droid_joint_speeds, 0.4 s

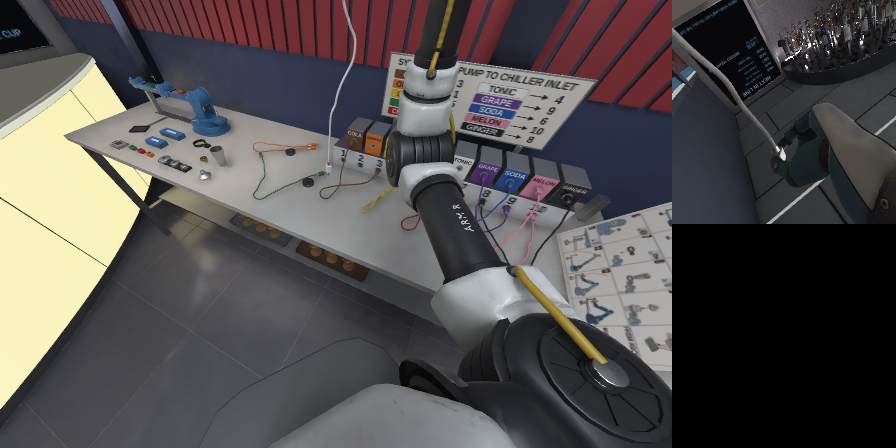R joints 83 23 100 56 -67 -103, 575 -267 758, 89 -8 46, 9 100 1, 3, tips 16 32 123, 17 57 125, 7 45 62, -10 44 56, -22 42 51. Torso joints 353. Base. Head -25 48. Camera 79 -37 600, 58 -28 -76, -42 -91 1

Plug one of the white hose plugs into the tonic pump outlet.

[-0.02, 0.01, 0.01, 0.00, -0.02, 0.01, 1.00, 0.000, 0.000, 0.000, 0.000, 0.000, 0.000, 0.000, 0.000, 0.000, 0.000, 0.000, 0.000, 0.000, 0.000, 0.000, 0.000, 0.000, 0.000, 0.000, 0.00, 0.00]
